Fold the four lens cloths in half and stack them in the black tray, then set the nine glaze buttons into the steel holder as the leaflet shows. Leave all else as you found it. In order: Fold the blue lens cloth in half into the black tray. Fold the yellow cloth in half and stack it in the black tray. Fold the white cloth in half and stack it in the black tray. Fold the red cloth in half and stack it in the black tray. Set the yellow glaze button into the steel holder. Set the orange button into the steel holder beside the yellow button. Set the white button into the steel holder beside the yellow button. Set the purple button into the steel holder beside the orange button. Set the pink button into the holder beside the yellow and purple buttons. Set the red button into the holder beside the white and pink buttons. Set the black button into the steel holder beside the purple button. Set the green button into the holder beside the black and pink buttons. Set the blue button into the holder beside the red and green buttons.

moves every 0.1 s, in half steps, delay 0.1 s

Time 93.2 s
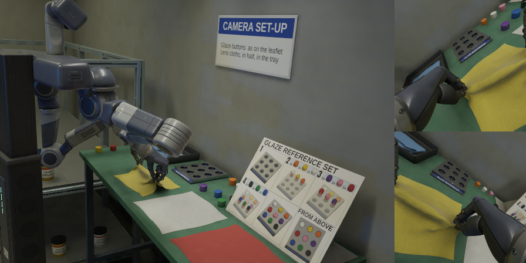C515 R469643598498600508588498548000t513540625i524548625m506551624r490542556l478542551e487576516 L445643643506600495412503452000t516456624i526450626m506453625r490457556l478458551e354637631

hold
R498502500 L498500500
R498504500 L500504502
R500508500 L505510505
R500512502e501504504 L507514507
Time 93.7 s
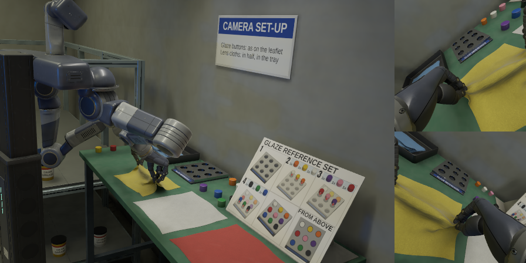C515 R469644598498600508588498547000t513540625i524548625m506551624r490542556l478542551e487577516 L445644643506600495412503452000t516456624i526450626m506453625r490457556l478458551e354637631

R500516502e501506504 L507514507
R502516502e499506504 L510516508
R502516502e500504502 L510516508
R500516502e500506502 L510516508
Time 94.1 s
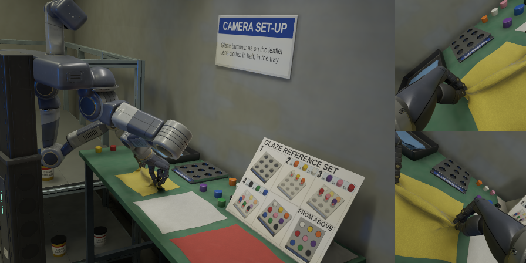C515 R470648598498600508588498547000t513540625i524548625m506551624r490542556l478542551e487578517 L448648645506600494412503452000t517456623i526450626m506454625r490457556l478458551e354637631

R500516502e498510502 L509516506
R502514502e498508500 L509514506t505460474m497520486
R502510502e500504502 L505512505
R500510500t509546472e500504502 L503508504i490524487m497519486
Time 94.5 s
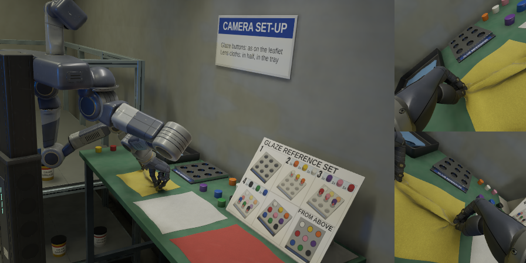C515 R471650599499600508588497548000t513540625i524548625m506551624r490542556l478542551e487579517 L450651646506600494412503452000t517455623i526449626m506454625r490457556l478458551e355637631

R498512500t507535481i495487493m499486492r500500502l500499501e498508500 L500508502t503470483i493517491m498512491r500501502l500501501
R498514500t504516494i498497498m500496498r500499503l500499503e498508500 L500508502t500488495i496507497m500502497r500501504l500501503
R498510500t502493500i499513501m500511501r500498508l501497506e501502504 L498508502t498511501i498491500m500485501r500504507l501503506
R500504500t502498500i498509502m501503501r500499505l501498507 L498508500t498506501i498499499m500492501r500502507l501502507
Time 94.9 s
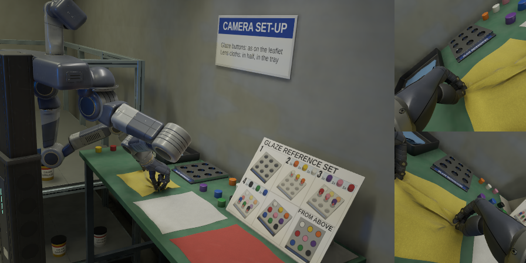C515 R470652599498600508588498548000t513540624i525552625m506554625r490541560l478540554e487580518 L451652646506600495412503452000t518455623i525445627m506451624r490459560l478460554e354637631

Rt502489500i499514500m500511501 Lt497516502i498491499m500484501r500501505
Rt503479499i499518499m500519500r500500502 Lt497523500i498482498m500477500r500499503
Rt503467498i498527498m500531499 Lt498533498i497473497m499467499r500500502
Rt502458496i497534496m500539497r500500502 Lt499541496i496464495m498460497
